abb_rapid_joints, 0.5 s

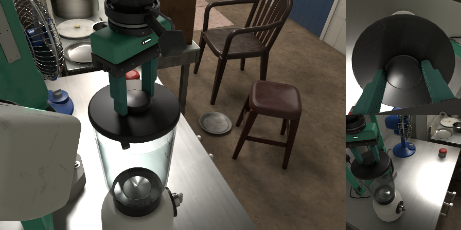R joints 52 -14 95 99 -171, 170 -221 416, 0 0 -100, -88 -48 0, 51. Camera 58 -598 724, 32 68 -66, 92 -39 6
MoveAbsJ [52.4,-13.8,95.4,98.6,-171.1], vmax, fine, tool0;
g_MoveTo 50.8;

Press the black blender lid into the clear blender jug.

MoveAbsJ [52.0,-14.5,99.2,95.5,-170.8], vmax, fine, tool0;
g_MoveTo 40.8;
